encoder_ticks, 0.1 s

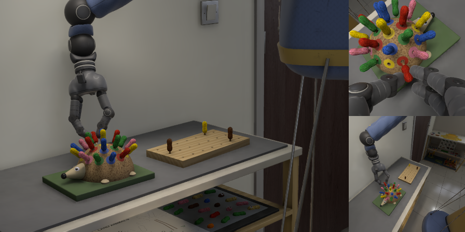R joints 82 46 -109 84 -62 24 118, 734 -298 913, -26 39 -89, 96 22 -19, 8, tips 0 -14 178, 15 14 178, -15 19 178. Torso joints 901. Base. Camera 55 1146 1357, 28 -93 -25, -96 -28 -3
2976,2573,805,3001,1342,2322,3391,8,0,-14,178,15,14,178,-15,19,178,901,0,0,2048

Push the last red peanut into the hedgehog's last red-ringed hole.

2967,2574,809,3008,1351,2316,3396,0,0,-3,173,15,-2,171,-15,20,178,901,0,0,2048
